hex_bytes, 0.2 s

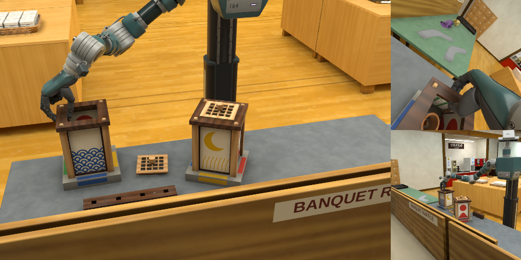R -407 582 1061, -1 100 -1, -97 -1 -25, 25, tips 14 23 125, 23 63 126, 7 64 126, -10 43 56, -22 42 51. Base. Camera 800, 0 51 86, 100 0 0

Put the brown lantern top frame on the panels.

7F97FC80E815806800E407E476483780F85E821808838812800800800800800800800800800
